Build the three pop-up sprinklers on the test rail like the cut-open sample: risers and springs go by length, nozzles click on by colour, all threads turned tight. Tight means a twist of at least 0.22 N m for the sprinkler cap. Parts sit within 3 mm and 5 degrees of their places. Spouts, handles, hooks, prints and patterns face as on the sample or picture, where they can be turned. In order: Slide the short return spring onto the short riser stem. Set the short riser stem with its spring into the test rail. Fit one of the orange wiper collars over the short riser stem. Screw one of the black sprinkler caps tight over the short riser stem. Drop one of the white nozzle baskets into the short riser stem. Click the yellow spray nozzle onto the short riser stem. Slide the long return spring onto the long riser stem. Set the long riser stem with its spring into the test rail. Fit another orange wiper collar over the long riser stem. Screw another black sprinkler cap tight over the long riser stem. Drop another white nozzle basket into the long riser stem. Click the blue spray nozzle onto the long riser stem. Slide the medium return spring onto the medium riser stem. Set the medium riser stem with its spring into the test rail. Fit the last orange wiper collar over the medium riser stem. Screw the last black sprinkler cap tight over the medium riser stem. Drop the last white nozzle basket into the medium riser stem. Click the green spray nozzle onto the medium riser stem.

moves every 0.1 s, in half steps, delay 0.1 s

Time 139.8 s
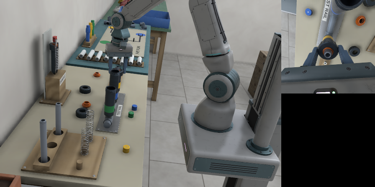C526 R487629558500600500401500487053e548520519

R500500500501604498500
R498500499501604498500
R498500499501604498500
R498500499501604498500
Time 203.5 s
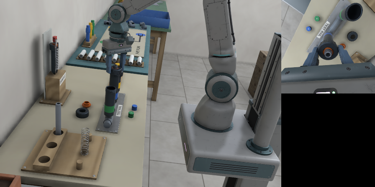C526 R486616530500600500412500452053e559514507

R500500500501606498500
R500500500501608498500
R500500500501608498500
R500500500501606498500
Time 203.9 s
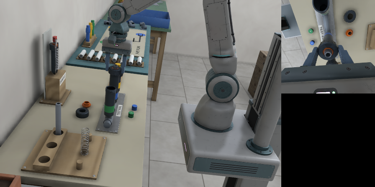C526 R486616530499600500404499529053e559514505

R499500502500606497500
R499500502500608497500
R499500502500608497500
R499500502498608499500
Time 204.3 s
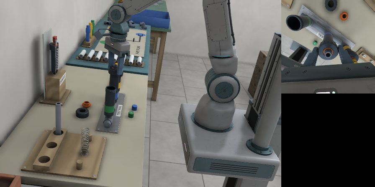C526 R486616530500600500454499589053e558514504

R499500502498608499500
R499500502498606499500
R499500502500606500500
R499500502500608500500
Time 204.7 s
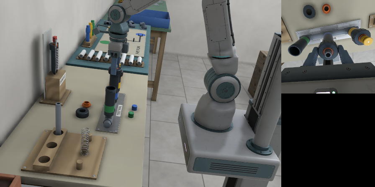C526 R486616530500600500531500595053e557514502

R499500502500608500500
R499500502500608500500
R499500502500606500500
R499500502500606500500e492502482
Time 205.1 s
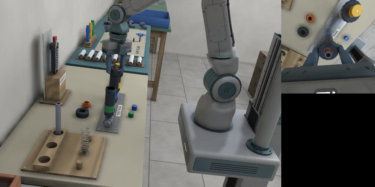C526 R486617530500600500590500544053e556514500

R499500502500608500500
R499500502501608498500
R500500503498608499500
R500500503498608499500
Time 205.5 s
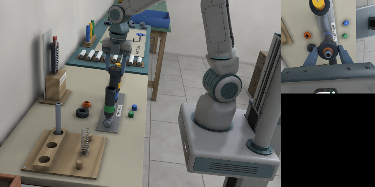C526 R486617530500600500594500467053e555515496

R500500503501606498500
R500500503500606497500
R500500503500608497500
R499500502498608499500
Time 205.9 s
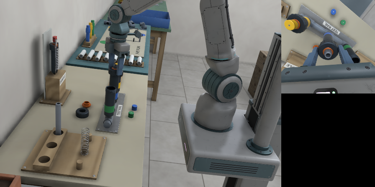C526 R486617530500600500543500410053e554516493

R499500502500600500510
R499498502500564500500
R502500501498524499500
R502500501
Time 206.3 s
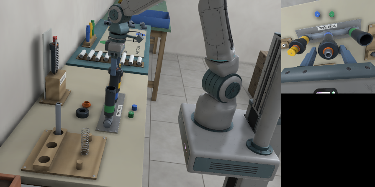C526 R486617530500600500486500401063e552516490

hold
hold
hold
R500500500500456500500
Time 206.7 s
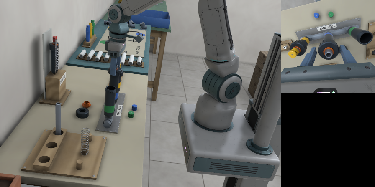C526 R486617530500600500486500401063e552516490

R500500500500412500500
R500500500500394500500
R500500500499394502500
R500500500499392502500
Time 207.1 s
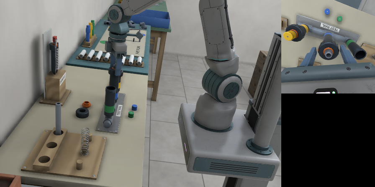C526 R486617530500600500554500416063e554515494

R500500500500392500500
R500500500500394500500
R498500499500394500500
R500500500500394500500
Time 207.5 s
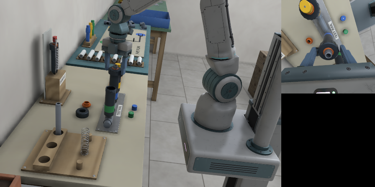C526 R486617530500600500598500479063e555515498

R500500500499392502500
R500500500499392502500
R500500500500394500500
R501500498500394500500
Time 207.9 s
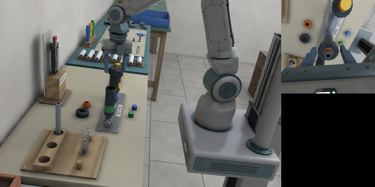C526 R486617530500600500583500555063e556514501

R500500500500394500500
R500500500500394500500
R500500500500392500500
R500500500500392500500
